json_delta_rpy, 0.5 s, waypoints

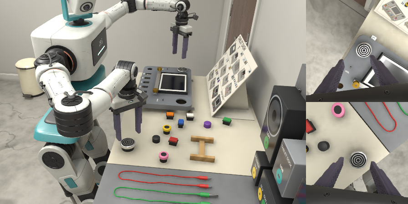R 291 -208 73, 0 0 -100, -76 -65 0, 72. L 459 440 145, 0 0 -100, 65 -76 0, 70. Base. Camera 459 -1030 720, -8 85 -52, 99 11 2

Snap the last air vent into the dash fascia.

{"right": {"position": {"x": -4.2, "y": -1.7, "z": -39.8}, "rotation": {"roll": -0.1, "pitch": 0.3, "yaw": 0.0}}, "left": {"position": {"x": 0.3, "y": 0.0, "z": -0.5}, "rotation": {"roll": 0.1, "pitch": 0.1, "yaw": 0.0}}}
